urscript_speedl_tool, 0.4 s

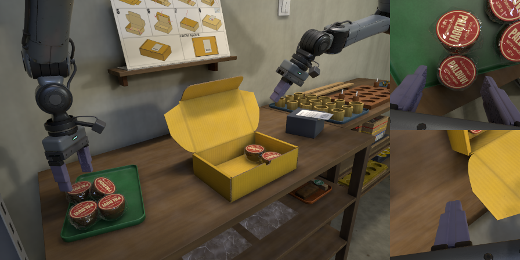R 266 223 835, -54 84 6, -78 -48 -40, 0. L -325 316 536, 1 100 0, -17 0 -98, 78. Base. Camera 390, -2 36 93, 100 7 0

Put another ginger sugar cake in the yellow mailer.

speedl(in_tool([0.000, 0.000, 0.000, 0.00, 0.00, 0.00]), a=5) # right
rq_move(255) # right
speedl(in_tool([0.001, 0.003, 0.016, 0.02, -0.01, -0.02]), a=5) # left
rq_move(43) # left
set_base([0.000, 0.000, 0.000])
